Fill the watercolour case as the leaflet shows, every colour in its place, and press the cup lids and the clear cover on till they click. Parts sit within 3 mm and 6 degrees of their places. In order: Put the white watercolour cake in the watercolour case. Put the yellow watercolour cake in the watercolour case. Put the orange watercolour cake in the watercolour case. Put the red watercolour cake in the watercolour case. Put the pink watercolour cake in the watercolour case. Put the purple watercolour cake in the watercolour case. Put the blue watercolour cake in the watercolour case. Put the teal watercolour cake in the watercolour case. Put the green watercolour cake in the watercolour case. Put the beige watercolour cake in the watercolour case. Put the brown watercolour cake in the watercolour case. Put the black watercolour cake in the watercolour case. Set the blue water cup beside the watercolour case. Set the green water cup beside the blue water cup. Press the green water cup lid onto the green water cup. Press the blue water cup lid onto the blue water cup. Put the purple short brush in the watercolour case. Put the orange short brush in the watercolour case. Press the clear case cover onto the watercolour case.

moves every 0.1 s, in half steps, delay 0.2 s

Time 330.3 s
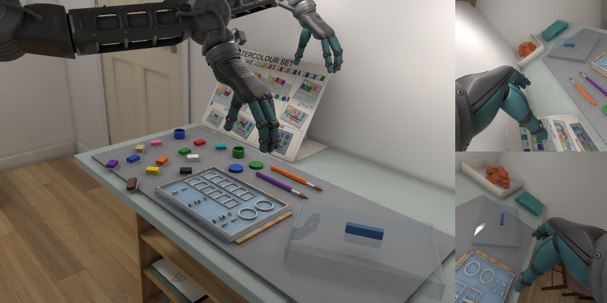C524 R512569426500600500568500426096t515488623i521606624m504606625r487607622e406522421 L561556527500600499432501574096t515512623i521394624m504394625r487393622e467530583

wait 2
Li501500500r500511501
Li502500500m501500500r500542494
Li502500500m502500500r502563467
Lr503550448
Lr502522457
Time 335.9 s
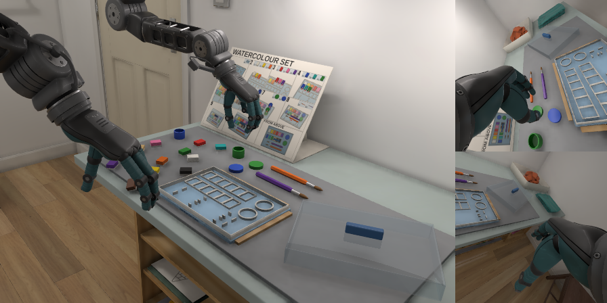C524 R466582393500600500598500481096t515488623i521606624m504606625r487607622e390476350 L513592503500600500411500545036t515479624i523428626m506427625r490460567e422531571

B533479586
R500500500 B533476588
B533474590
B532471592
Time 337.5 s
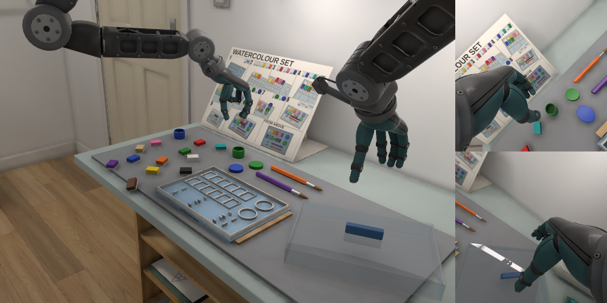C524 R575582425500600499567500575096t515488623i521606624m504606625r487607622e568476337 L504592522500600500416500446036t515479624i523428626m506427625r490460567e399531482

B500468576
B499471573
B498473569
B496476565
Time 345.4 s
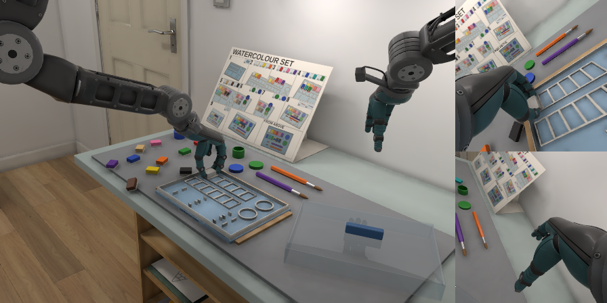C524 R585582461500600500519500598096t515488623i521606624m504606625r487607622e627475385 L491618486500600500427500432027t515475624i524433626m506432626r490458556e408533419

hold
Lt501492499i500504499m500504499
L498500498t500501500i500501500m500501500
L498498498t500502500i500498500m500498500
L496494498t500504500i500496500m500496500
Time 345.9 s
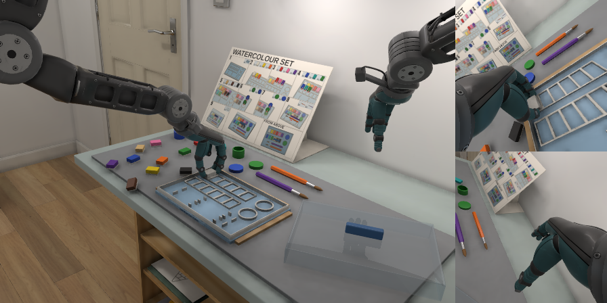C524 R585582461500600500519500598096t515488623i521606624m504606625r487607622e627475385 L491618486500600500427500432029t515476625i524432626m506432626r490458556e408533419

L490482498t500504500i500495500m500495500
L482470502500502500500t500503500i500497500
L464472507500514500500
L448482511500528500500r500501504
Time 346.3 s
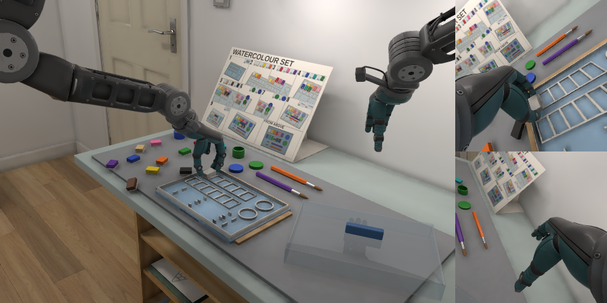C524 R585582461500600500519500598096t515488623i521606624m504606625r487607622e627475385 L489615485500600500427500432038t514480625i524427626m506427626r490458556e405532419

L434490514500542500500t500499500m500501500r500502506
L432496514500552500500r500501507
L430500514500558500500m500501499r500501506
L430500514498558500500r500500504
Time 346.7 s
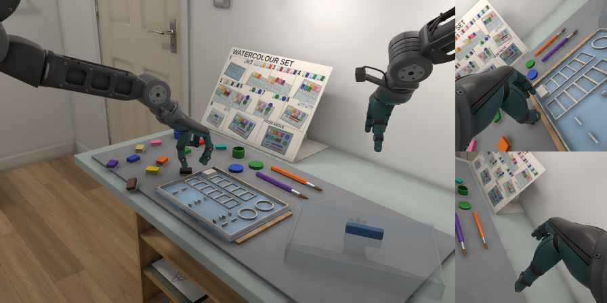C524 R585582461500600500519500598096t515488623i521606624m504606625r487607622e627475385 L478612488499600500411500453037t515479625i524427626m506427626r490460562e386526437

L430500512498558498500
L430502512498556498500
L432504514498550500500
L438506515498542500500
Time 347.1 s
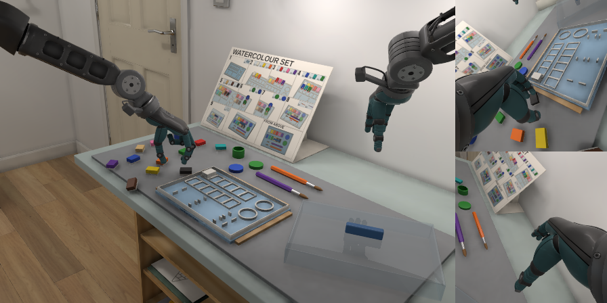C524 R585582461500600500519500598096t515488623i521606624m504606625r487607622e627475385 L464612490500600500400500492037t515479625i524427626m506427625r490460566e372511466

L452510509498530500500
L466516505500518500500
L484512502500508500500
hold
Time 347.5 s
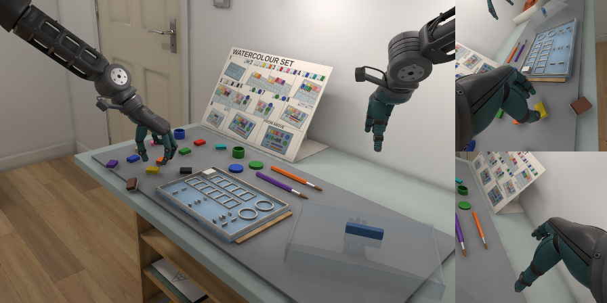C524 R585582461500600500519500598096t515488623i521606624m504606625r487607622e627475385 L454614492499600500401499514037t515479625i524427626m506427625r490460566e370503476

hold
hold
L500514500
L498524498
L500526498
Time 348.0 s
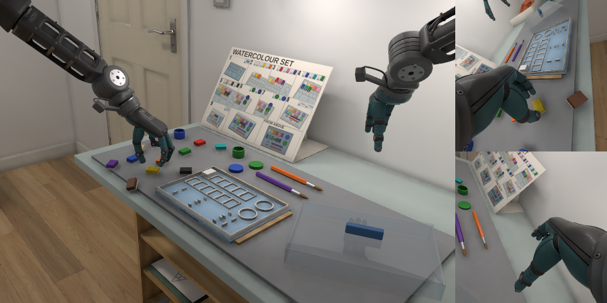C524 R585582461500600500519500598096t515488623i521606624m504606625r487607622e627475385 L453615492499600500401499515037t515479625i524427626m506427625r490460566e371504476

L500520498
L500512500
L500508500
hold
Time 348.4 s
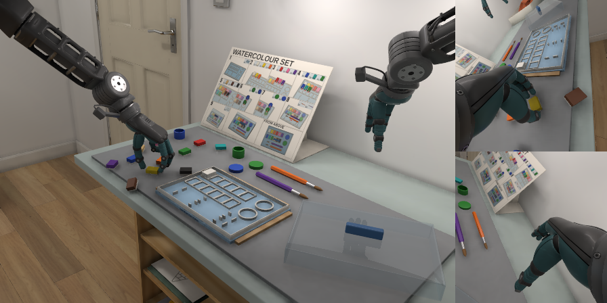C524 R585582461500600500519500598096t515488623i521606624m504606625r487607622e627475385 L453620492499600500401499515037t515479625i524427626m506427625r490460566e373507476

hold
hold
Lt500494499i500507499m500505500
hold
Lt500495500i500506500m500505500
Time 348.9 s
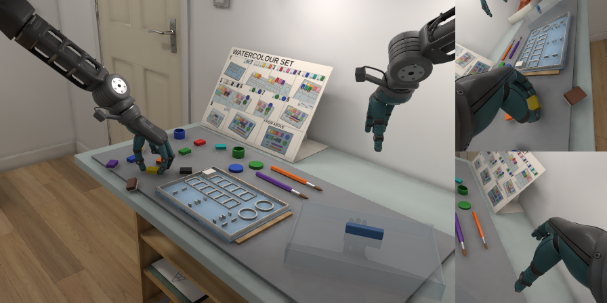C524 R585582461500600500519500598096t515488623i521606624m504606625r487607622e627475385 L453620492500600500401499515034t515478625i524429626m506428625r490460566e373507476

Lt501500500i499500500m501500500
Lt501494499i499502499m500502499
Lt501488497i499505498m500504498r500500497
L500498500t501485496i500507498m500506498
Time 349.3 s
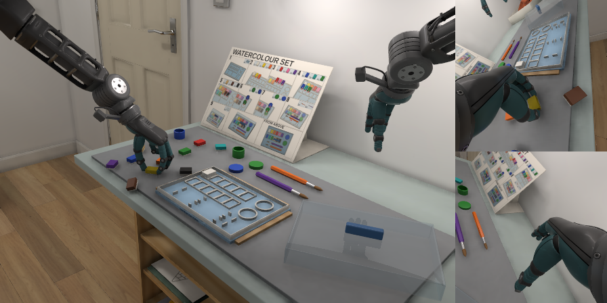C524 R585582461500600500519500598096t515488623i521606624m504606625r487607622e627475385 L453620492500600500401499515030t515476624i523432625m506431625r490460566e373507476

L502482500t501487497m500506498r500500497
L506466498500498500500t501487497i499507499m500507498r500500497
L522458495500488500500
L544462489500476500500r500500497
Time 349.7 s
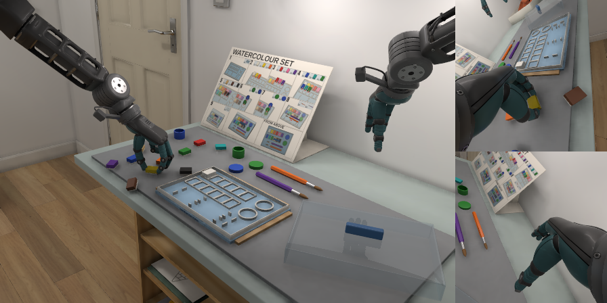C524 R585582461500600500519500598096t515488623i521606624m504606625r487607622e627475385 L453618492500600500401500515027t515474624i524432625m507432625r490460562e372505476

L566474482498464500500m499506498r500499497e503534448
L575486478500454500500
L575496476500448500500
L575498480502446500500r500499498
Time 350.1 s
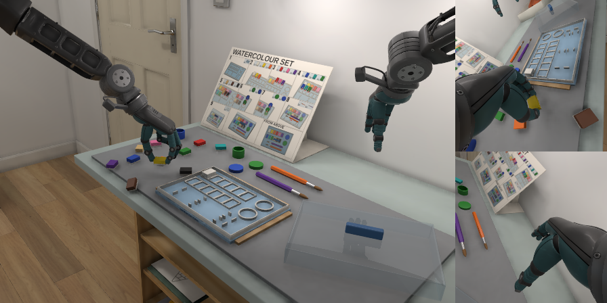C524 R585582461500600500519500598096t515488623i521606624m504606625r487607622e627476385 L463611490499600499400499497027t515474624i523432626m506432625r490459559e372510467

L574500484502444500500
L574502482502444502500
L571502480500450502500
L568500482500456502500
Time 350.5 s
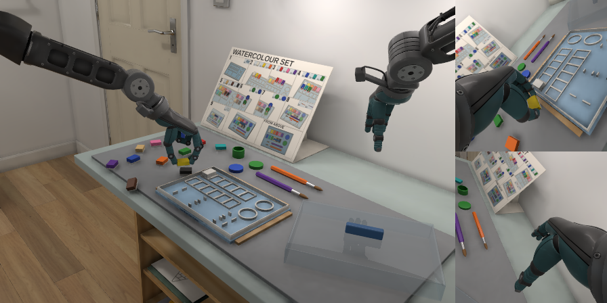C524 R585582461500600500519500598096t515488623i521606624m504606625r487607622e627475385 L480611485500600500410500456027t515474624i523432626m506432625r490458556e384525440

L562502485502464500500
L556506485502472500500
L542512487502482500500
L528516493
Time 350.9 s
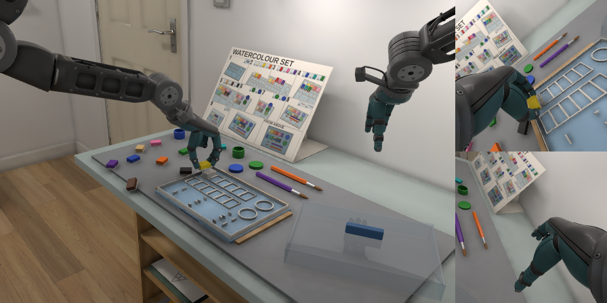C524 R585582461500600500519500598096t515488623i521606624m504606625r487607622e627476385 L492612482500600499425499434027t515474624i523432626m506432625r490458556e403531420

L514514496
hold
hold
hold
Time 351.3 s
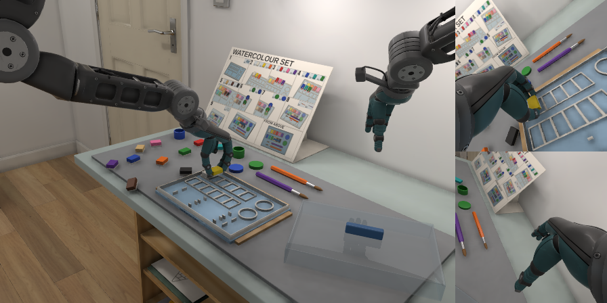C524 R585582461500600500519500598096t515488623i521606624m504606625r487607622e627476385 L496614481499600500427500432027t515474624i523432626m506432625r490458556e409532417

L500508500
L500516498
L502518498500502500500
L500514500
L500510500
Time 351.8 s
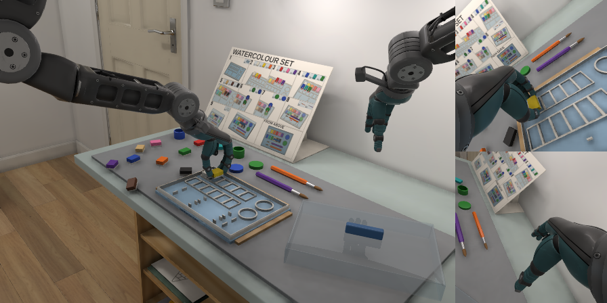C524 R585582461500600500519500598096t515488623i521606624m504606625r487607622e627475385 L496616481499600500427500432027t515474624i523432626m506432625r490458556e409533418

L498508500
hold
hold
hold
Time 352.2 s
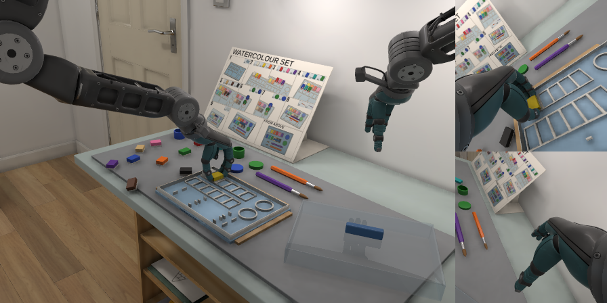C524 R585582461500600500519500598096t515488623i521606624m504606625r487607622e627475385 L496618481499600500426500432027t515474624i523432626m506432625r490458556e410533418

Lt500493499i500504499m500503499
Lt500501500i500501500m500501500
L498498498t500502500i500498500m500498500
L496494498t500503500i500496500m500496500
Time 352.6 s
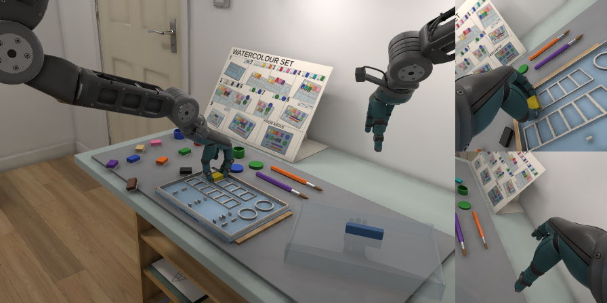C524 R585582461500600500519500598096t515488623i521606624m504606625r487607622e627475385 L496618481499600500426500432029t515476624i523432626m506432625r490458556e409533418

L490482502
L482470512500498500500
L459472529500490500500
L437482544500480500500i500499500r500501504
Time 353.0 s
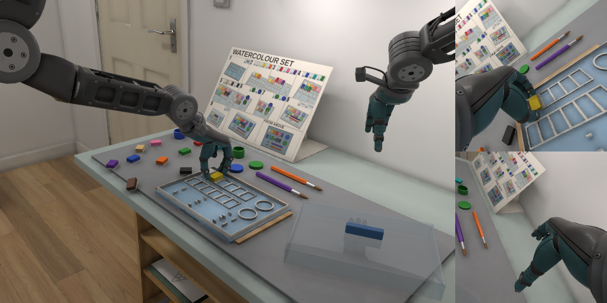C524 R585582461500600500519500598096t515488623i521606624m504606625r487607622e627475385 L493614482499600500427500432035t515478624i523428626m506428625r490458556e407532418

L419492558500472500500r500502506
L412498562500466500500r500502506
L408500566500462500500r500501505
L410500562500460500500r500500504
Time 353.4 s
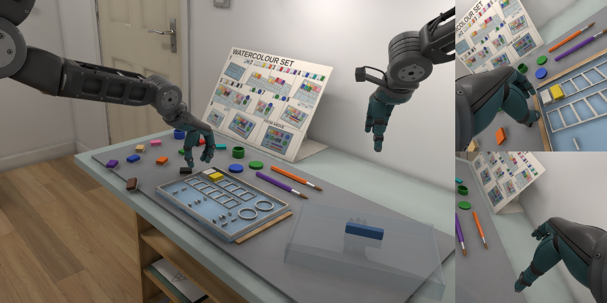C524 R585582461500600500519500598096t515488623i521606624m504606625r487607622e627475385 L477612493500600500442500418036t514479624i523427626m506428625r490460563e402530417

L415502560500466500500
L425504552500472500500m500499500
L441512541500480502500
L459516527500488502500
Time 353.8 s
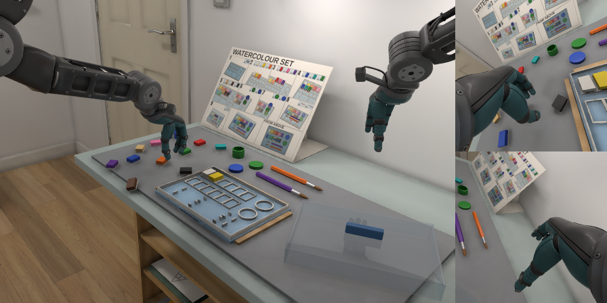C524 R585582461500600500519500598096t515488623i521606624m504606625r487607622e627475385 L462613504500600499460500408036t514479624i523427626m506428625r490460566e401529416

L482514514
hold
L500500502
hold
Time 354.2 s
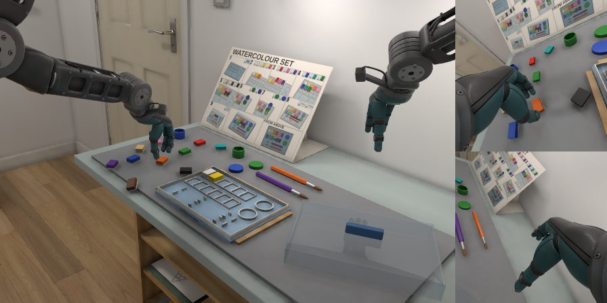C524 R585582461500600500519500598096t515488623i521606624m504606625r487607622e627475385 L457615507500600499465499406036t514479624i523427626m506427625r490460566e401529417

hold
L500512500
L500522500
L500524498
L500518500
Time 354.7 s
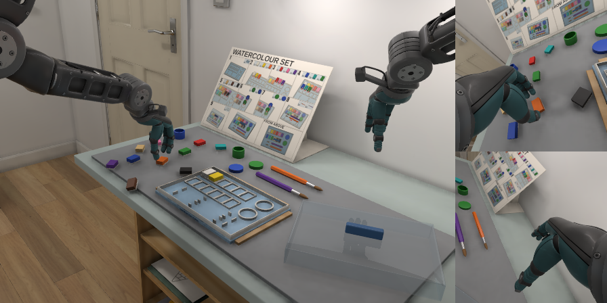C524 R585582461500600500519500598096t515488623i521606624m504606625r487607622e627476385 L457617508500600499465499406036t514479624i523427626m506427625r490460566e402530417

L500514498
L502508500
hold
hold
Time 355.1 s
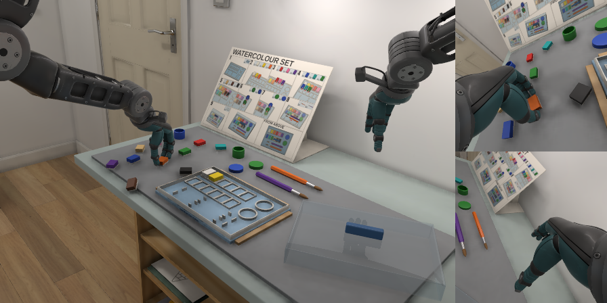C524 R585582461500600500519500598096t515488623i521606624m504606625r487607622e627475385 L457620507500600499465499406036t514479624i523427626m506427625r490460566e403531418

hold
Lt501495500i500506500m500504500
hold
Lt500495500i500506500m500504500
Lt500501500i500501499m500504500
Lt500499499i500502499m501500500
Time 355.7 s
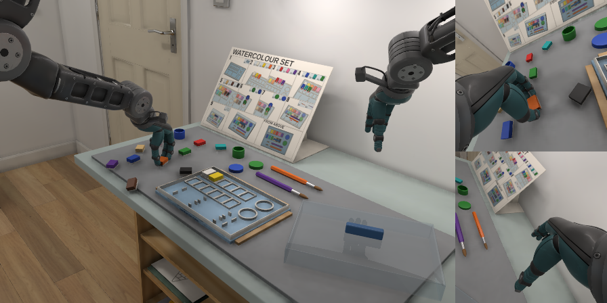C524 R585582461500600500519500598096t515488623i521606624m504606625r487607622e627475385 L457620507500600499465499406030t515476625i524431626m506430625r490460566e403531418

Lt501493498i500504499m500501499r500500499
Lt501486497i499507499m500503499r500500497
Lt501484496i499508498m499506498
L500492500t501486497r500500497
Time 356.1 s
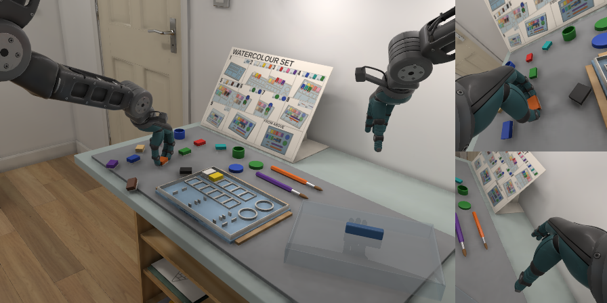C524 R585582461500600500519500598096t515488623i521606624m504606625r487607622e627475385 L457620507500600499465499406029t515475624i524432625m506431625r490460565e403531418

L502474500i499509498m500506498r500500497
L512460492500502500500t502487497
L529456479500508500500t502486497i499508498r500500497
L551466461500516500500
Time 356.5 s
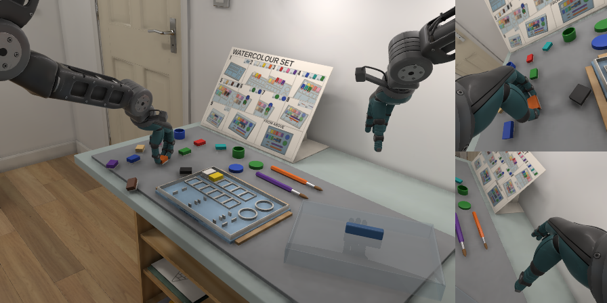C524 R585582461500600500519500598096t515488623i521606624m504606625r487607622e627475385 L458617507500600500465499406027t514474624i524433625m506431625r490460561e402530417

L571480448500522500500r500499497
L581492440500526500500
L586498438500530500500
L583500440500532500500r500499499
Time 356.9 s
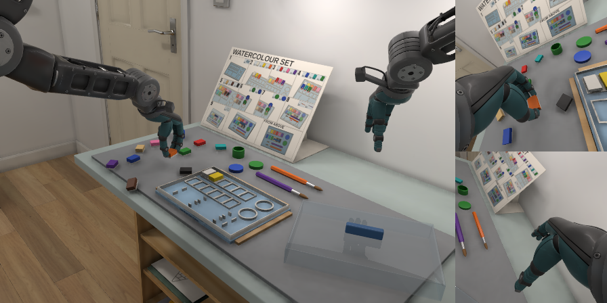C524 R585582461500600500519500598096t515488623i521606624m504606625r487607622e627475385 L468611499499600500454499411027t515474624i524433625m506431625r490459558e403529413

L583500440500530500500
L579500442498528500500
L575500446498524500500t503486497r500499499
L565502454500520500500e514510512
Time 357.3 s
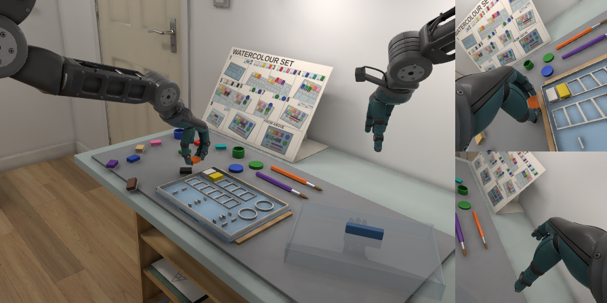C524 R585582461500600500519500598096t515488623i521606624m504606625r487607622e627476385 L487611485499600500435499424027t515474624i524433625m506431625r490458557e406530414

L557504459500516498500e506510520
L541510469500512498500e501510524
L526516481e504510518
L516514488e504508512
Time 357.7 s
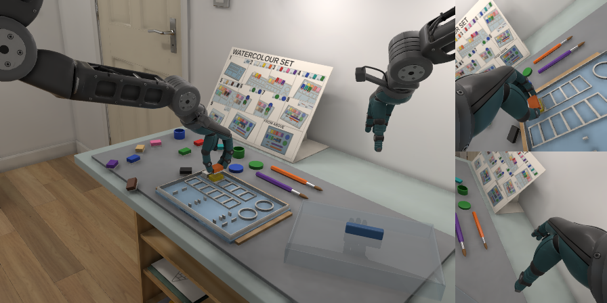C524 R585582461500600500519500598096t515488623i521606624m504606625r487607622e627475385 L498612478499600500427499431027t516474624i524432625m506432625r490457556e409532417

L508508494
hold
hold
hold
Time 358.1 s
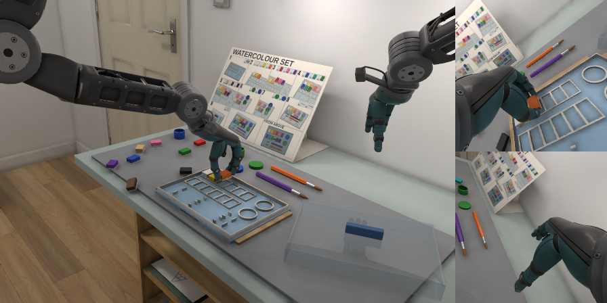C524 R585582461500600500519500598096t515488623i521606624m504606625r487607622e627475385 L501614476499600500426499432027t516474624i524432625m506432625r490457556e409533418

L498510500500498500500
L498518500
L498520498500498500500e504502504
L498514500e498502512
L498510500e494504516
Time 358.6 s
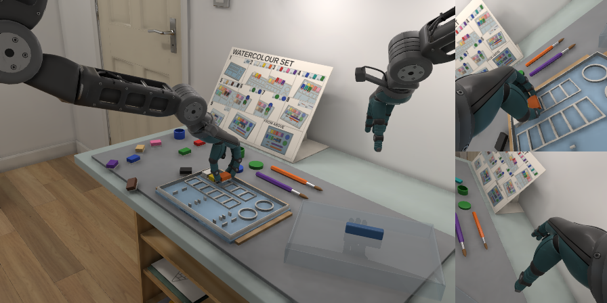C524 R585582461500600500519500598096t515488623i521606624m504606625r487607622e627475385 L501616475499600500427499432027t516474624i524432625m506432625r490457556e410533418

L500508502e494504516
Lt500486496e496504510
hold
hold
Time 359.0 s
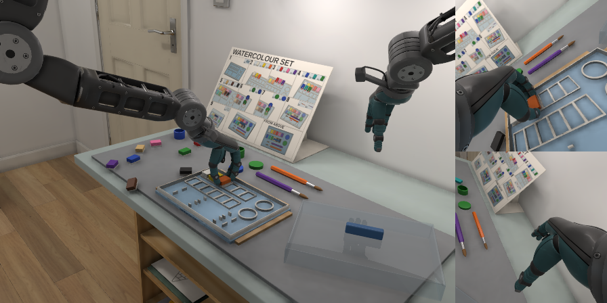C524 R585582461500600500519500598096t515488623i521606624m504606625r487607622e627475385 L500618476499600500427500432027t516474624i524432625m506432625r490457556e409534421

Lt501493498i500504499m500503499
L498498498t501500500i500499500m500501500
Lt501502500i500498500m500498500
L498496498t500503500i500496500m500496500
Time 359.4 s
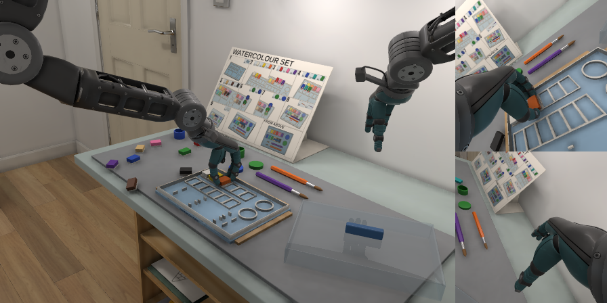C524 R585582461500600500519500598096t515488623i521606624m504606625r487607622e627476385 L500618476499600500427500432029t516475624i524432625m506431625r490457556e409534421

L498484504t500503500
L496472516
L487470542i500499500m500501500r500501503
L480478568m500500501r500501505
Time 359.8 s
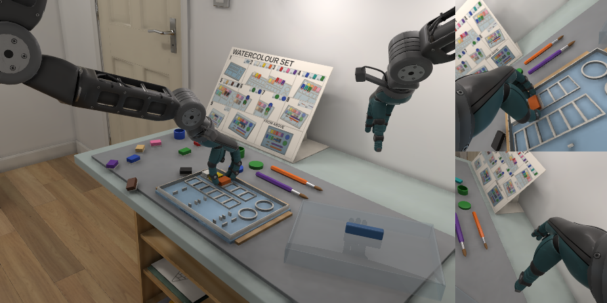C524 R585582461500600500519500598096t515488623i521606624m504606625r487607622e627475385 L500615476499600500427499432036t516478624i524428625m507428625r490457556e407534421

L474490593t499501500r500501505
L471496607500498500500m500499500r500501506
L467500613r500501505
L467500613r500501504
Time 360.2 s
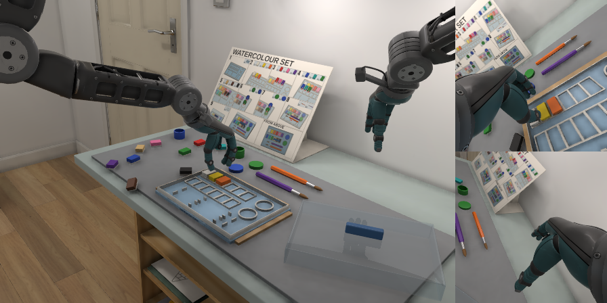C524 R585582461500600500519500598096t515488623i521606624m504606625r487607622e627476385 L496613490499600500427499432036t515479624i524427625m507428626r490458561e403535433

L467500615
L469500615
L469500613
L467500611500498500500
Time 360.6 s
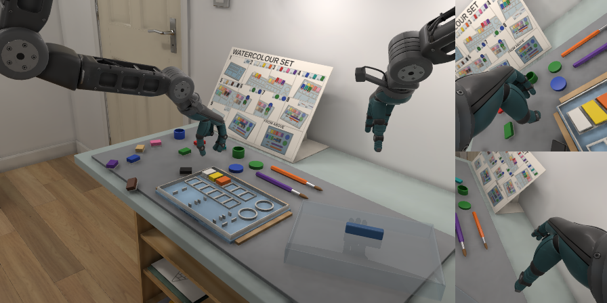C524 R585582461500600500519500598096t515488623i521606624m504606625r487607622e627476385 L489612516499600500428499431037t515479624i524427625m507427625r490460566e401535450

L470500601
L476504587
L483512562
L489516542
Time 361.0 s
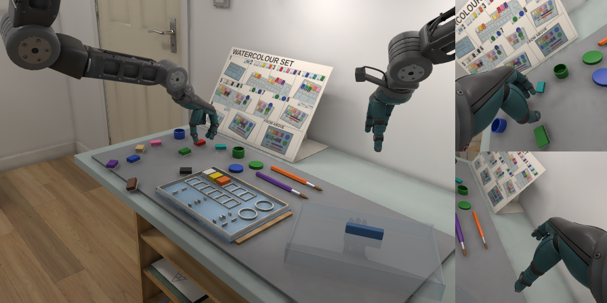C524 R585582461500600500519500598096t515488623i521606624m504606625r487607622e627476385 L483613536499600500428499430037t515479624i524427625m507427625r490460566e401533465

L494514518
hold
hold
L500500500
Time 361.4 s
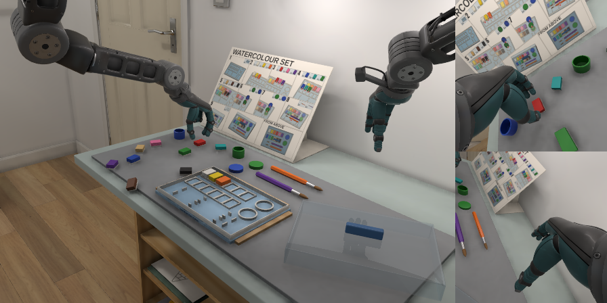C524 R585582461500600500519500598096t515488623i521606624m504606625r487607622e627476385 L481615542499600500428499430037t515479624i524427625m507427625r490460566e402533469

hold
L500506500
L500518498
L500524498
L500522500
